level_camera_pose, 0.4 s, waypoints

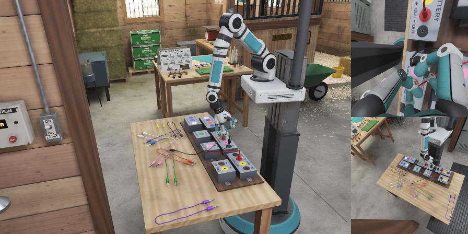R 282 765 1371, 39 90 -18, -72 42 56, 49, tips 0 28 100, 26 -9 109, 21 28 147, -21 28 146, -26 -9 108. Base. Camera 891, -2 42 91, 100 5 0
R570691593539590482428542556049t500500500i500500500m500500500r500500500l500500500 B500500500

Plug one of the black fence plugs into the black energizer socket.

R570688592511599500413509549049m500499500l501500500
